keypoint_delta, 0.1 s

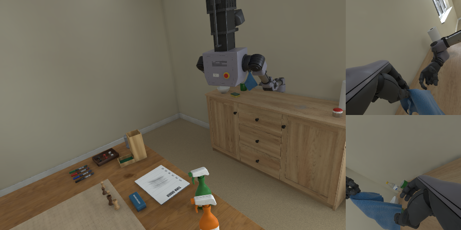R 785 723 2169, -89 -3 46, 45 15 88, 39, tips 15 20 125, 23 74 125, 5 75 125, -11 41 66, -27 38 59. L 704 583 2231, 25 97 -1, -97 25 2, 0, tips 14 -38 125, 21 -50 126, 5 -49 126, -12 -43 56, -28 -40 51. Base. Camera 1737, -6 39 92, 99 16 0

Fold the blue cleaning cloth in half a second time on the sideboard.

R485501508503500504498498496t500502500i500500500m500499500r500499500l500500501 L500500500t505463482i498519491m500519488r500501500l500500500 B500500500
